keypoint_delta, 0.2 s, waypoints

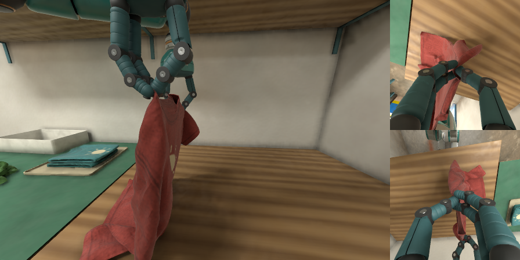R -52 -13 182, 0 100 0, -98 0 17, 0, tips 0 -2 141, 12 6 145, -12 -1 142. L -47 31 382, 0 100 -1, 97 0 25, 0, tips 0 9 144, 12 -3 146, -12 -3 146. Base. Head 18 14. Camera 289, 0 24 97, 100 0 0

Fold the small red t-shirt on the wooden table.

R517516498500500500500500500t500516490i500483492m500490495 L514515498500500503500500501t500475485i500520489m500521489 B500500500
